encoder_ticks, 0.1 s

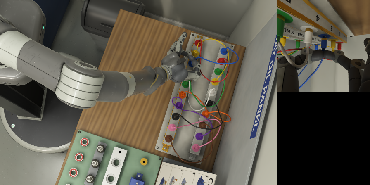R joints 30 62 29 108 119 33 75, 721 102 67, 64 53 -55, -64 77 0, 0, tips 0 -12 157, 30 102 173, 0 7 161, -30 102 173. Torso joints 870. Base. Camera 543 -364 1408, -2 23 -97, 99 10 0
2390,2752,2374,3281,3397,2426,2900,0,0,-12,157,30,102,173,0,7,161,-30,102,173,870,0,0,2048

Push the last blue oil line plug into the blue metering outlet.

2388,2767,2367,3275,3394,2431,2892,0,0,-3,152,30,97,176,0,-9,151,-30,97,175,870,0,0,2048
